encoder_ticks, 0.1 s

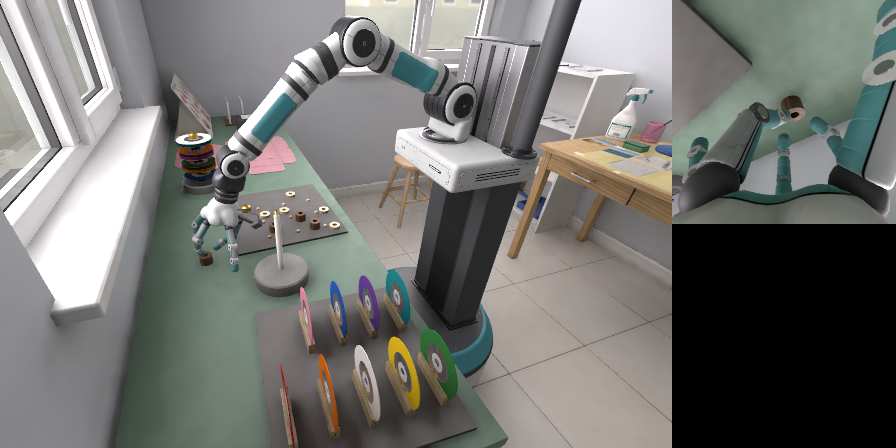R joints -4 57 77 -2 27 4, 774 48 43, 32 1 -95, 95 3 32, 44, tips 0 0 141, 111 -36 130, 26 36 145, -27 37 147, -110 -36 130. Torso joints 650. Base. Camera 720 864 606, -29 -79 -54, -94 33 2
2001,2696,2927,2025,2359,2096,44,0,0,141,111,-36,130,26,36,145,-27,37,147,-110,-36,130,650,0,0,2048

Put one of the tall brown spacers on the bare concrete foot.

2001,2696,2926,2025,2359,2096,47,0,0,141,112,-36,129,27,38,147,-28,38,147,-112,-36,129,650,0,0,2048
